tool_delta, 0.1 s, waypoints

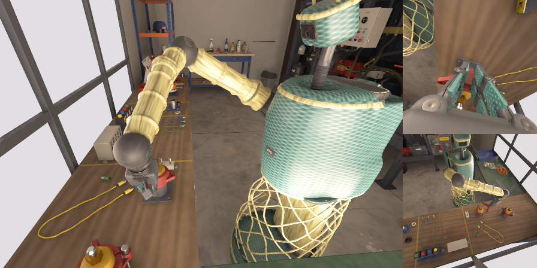R -169 480 457, -3 93 37, -100 0 -9, 16. Base. Camera 651, 0 51 86, 100 -1 0

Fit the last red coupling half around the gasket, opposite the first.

R502501538500499500491 B500500500
